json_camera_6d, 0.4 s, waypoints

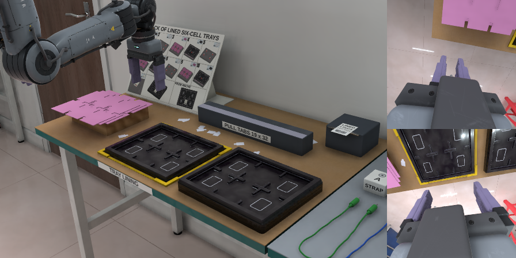R -128 -133 1412, 6 90 42, 71 26 -66, 94. L -550 -163 1660, 21 81 54, 71 26 -66, 24. Base. Camera 732, -7 -90 -42
{"right": {"position": [-0.128, -0.133, 1.412], "rotation": [0.703, -0.343, 0.623, 0.708, 0.258, -0.658], "gripper": 0.094}, "left": {"position": [-0.550, -0.163, 1.660], "rotation": [0.677, -0.520, 0.522, 0.707, 0.261, -0.657], "gripper": 0.024}, "base": [0.000, 0.000, 0.000]}

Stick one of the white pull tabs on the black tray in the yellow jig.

{"right": {"position": [-0.126, -0.134, 1.413], "rotation": [0.703, -0.344, 0.622, 0.708, 0.258, -0.658], "gripper": 0.094}, "left": {"position": [-0.548, -0.164, 1.661], "rotation": [0.676, -0.521, 0.521, 0.707, 0.261, -0.657], "gripper": 0.024}, "base": [0.074, -0.037, 0.000]}
